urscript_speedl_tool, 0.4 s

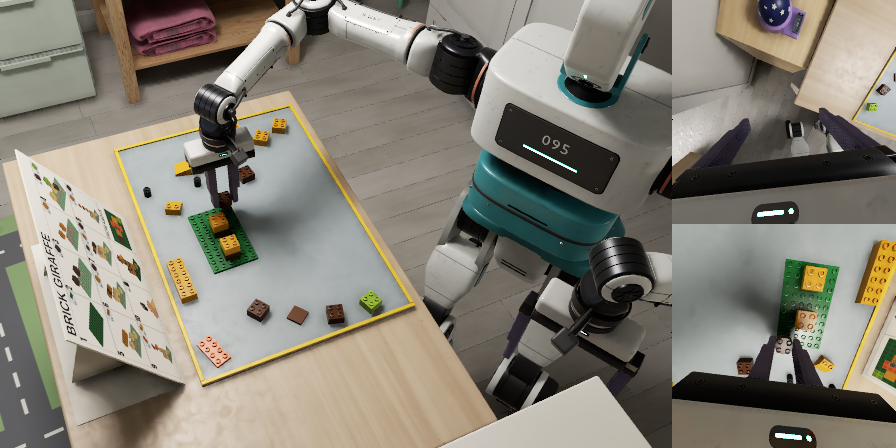R -166 1137 994, 1 100 0, -90 1 -44, 30. L 370 908 482, 0 100 0, -81 0 58, 128. Base. Camera 1193, 5 77 63, 100 -6 0

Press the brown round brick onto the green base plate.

speedl(in_tool([0.002, 0.000, 0.047, 0.00, 0.00, -0.02]), a=5) # right
rq_move(216) # right
speedl(in_tool([0.000, 0.000, 0.000, 0.00, 0.00, 0.00]), a=5) # left
rq_move(0) # left
set_base([0.000, 0.000, 0.000])
